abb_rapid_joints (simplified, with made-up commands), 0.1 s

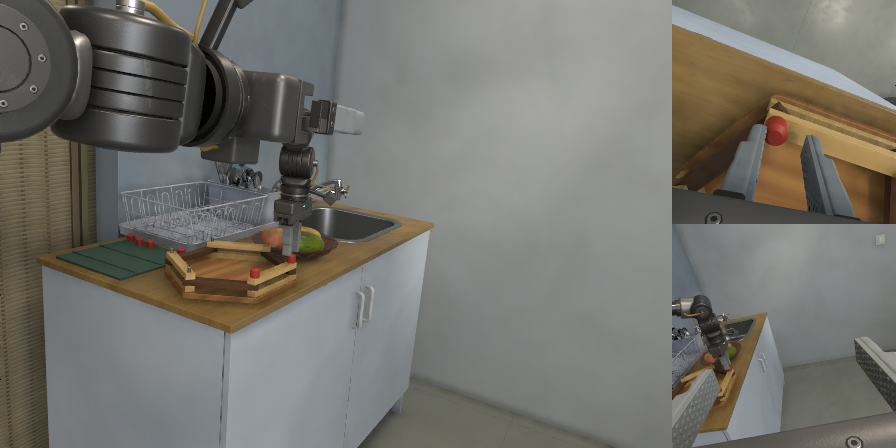R joints 97 70 -107 111 5 18 -93, 589 -251 1287, 52 85 -9, 85 -52 0, 110. L joints 84 32 -113 41 -69 16 -104, 632 458 945, 0 0 -100, -46 -89 0, 30. Torso joints 859. Base. Camera 568 -764 1311, 13 96 -24, 99 -11 9
T_ROB_R: MoveAbsJ [97.0,69.8,-106.6,110.9,4.7,17.6,-92.7], v10, fine, tool0;
T_ROB_R: g_MoveTo 110.0;
T_ROB_L: MoveAbsJ [84.5,31.9,-112.7,41.3,-68.9,15.7,-104.3], v10, fine, tool0;
T_ROB_L: g_MoveTo 29.9;
Set_torso [859.0];
Set_base [0.0,0.0,0.0];

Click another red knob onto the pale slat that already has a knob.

T_ROB_R: MoveAbsJ [97.0,69.7,-106.6,110.8,4.7,17.6,-92.7], v20, fine, tool0;
T_ROB_L: MoveAbsJ [82.7,29.2,-115.4,34.1,-67.4,19.8,-107.3], v300, fine, tool0;
